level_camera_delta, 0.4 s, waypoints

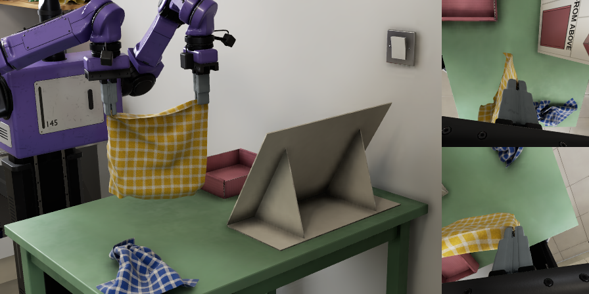R -264 378 1602, 0 100 0, -94 0 -35, 2. L -56 381 1698, 0 100 0, 46 0 -89, 2. Base. Camera 685, -1 28 96, 100 3 0

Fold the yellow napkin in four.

R530500462499479500498 L509501500500478500498 B500500500
